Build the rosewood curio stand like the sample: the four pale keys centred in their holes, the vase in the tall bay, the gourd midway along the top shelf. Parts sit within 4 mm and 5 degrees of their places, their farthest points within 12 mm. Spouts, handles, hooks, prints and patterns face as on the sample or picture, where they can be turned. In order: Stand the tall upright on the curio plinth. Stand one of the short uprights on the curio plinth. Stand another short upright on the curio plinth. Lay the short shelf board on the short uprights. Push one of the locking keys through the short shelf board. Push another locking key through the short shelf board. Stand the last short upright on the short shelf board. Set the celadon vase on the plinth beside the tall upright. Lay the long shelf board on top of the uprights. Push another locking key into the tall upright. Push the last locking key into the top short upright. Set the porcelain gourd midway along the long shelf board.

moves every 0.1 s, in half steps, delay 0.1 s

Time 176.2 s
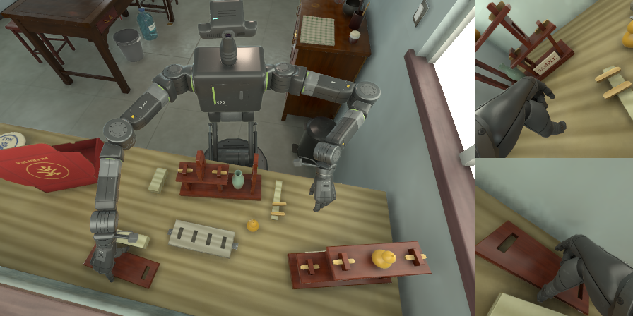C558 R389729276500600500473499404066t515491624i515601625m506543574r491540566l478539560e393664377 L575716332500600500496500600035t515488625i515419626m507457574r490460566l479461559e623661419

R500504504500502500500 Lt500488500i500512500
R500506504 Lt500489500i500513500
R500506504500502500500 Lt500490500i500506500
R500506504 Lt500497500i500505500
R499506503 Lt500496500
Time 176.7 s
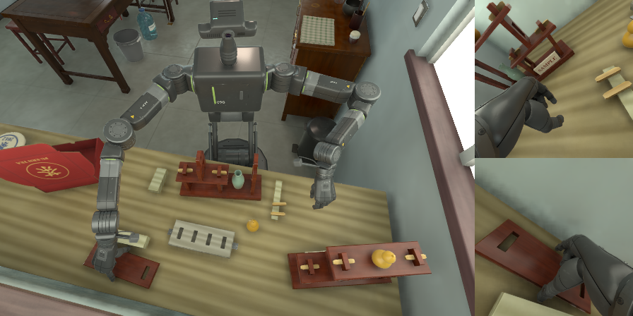C558 R389730276500600500472500404066t515491624i515601625m506543574r491540566l478539560e393665377 L575716332500600500496500600014t515474625i515433626m507457574r490460566l479461559e623661419

R499506503 Lt500497499i501506499r500500499
R501504502 Lt500498500i500501500r500501500
R501502502 Lr500501500
Lr500500501
hold
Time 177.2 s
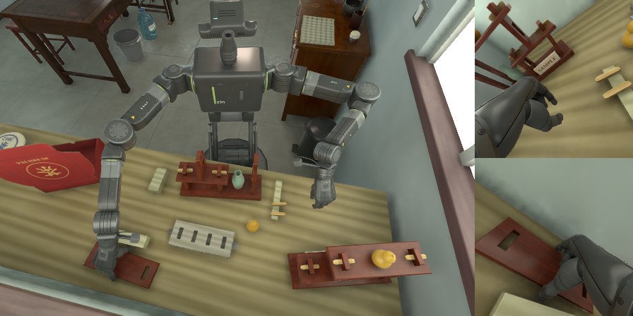C558 R389732276500600500472499404067t515490624i515601625m506543574r491540566l478539560e393666377 L575716332500600500496500600011t515472625i515435626m507457574r490460566l479461559e623661419

Ri500503499
hold
Rt500506500i500496500
Rt500506501
Rt500507500i500496500
Rt500506500i500504499
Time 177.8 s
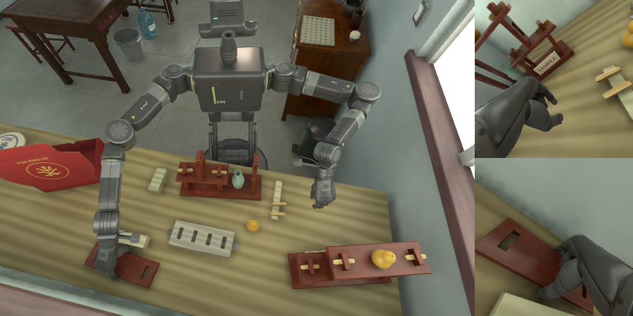C558 R390732276500600500472499404061t515494624i515598626m506543574r491540566l478539560e393666377 L575716332500600500496500600011t515472625i515435626m507457574r490460567l479461559e623661419

Rt500506501i500501500
Rt501513502i501492501m500500497r500500498l501500498
Rt501521503i501482503r500500497
Rt501521502i501481503m500500497l501500497
R499500503t501523501i501481502m500500497r500500497
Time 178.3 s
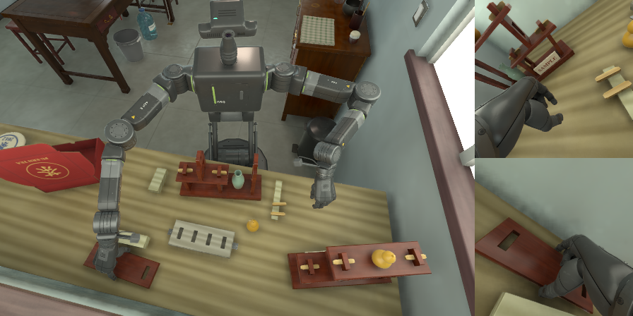C558 R390732276500600500472500404057t515498625i515597626m506544572r491540564l479539558e393666377 L575716332500600500496500600011t515472625i515435626m507457574r490460567l479461559e623661419

R499496503t501522500m500500497r500500497l501500497
R498492501i500481502m500500497
R498488501m500500497r499500497l500500498
R498484501i500480502m500500497r499500497l500500498
R499482503
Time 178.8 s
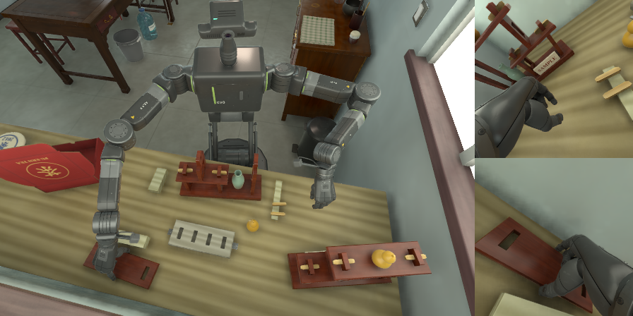C558 R390731276500600500472500404056t515499625i515597626m507544567r490540560l479539554e393665377 L575717332500600500496500600011t515472625i515435626m507457574r490460567l479461559e623662419

R500484504t500520500m500500497r500501498l500501498
hold
hold
Rm500501498r500501499l500501499
hold
